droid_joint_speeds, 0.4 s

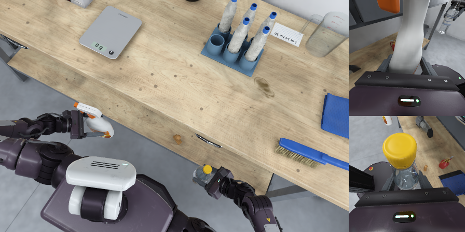R joints 36 104 -65 137 -28 23 -131, 312 -190 463, 14 73 -67, 98 -21 -3, 57. L joints 39 115 -104 130 17 35 -132, 297 283 447, 56 -73 -40, -79 -61 0, 73. Torso joints 494. Camera 76 -107 1508, 36 11 -93, 46 -89 7

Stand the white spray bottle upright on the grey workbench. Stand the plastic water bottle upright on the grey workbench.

[-0.01, 0.01, 0.03, 0.01, 0.00, 0.02, 0.02, 0.57, -0.02, 0.01, 0.03, 0.01, 0.00, 0.00, 0.01, 0.42, 0.083]
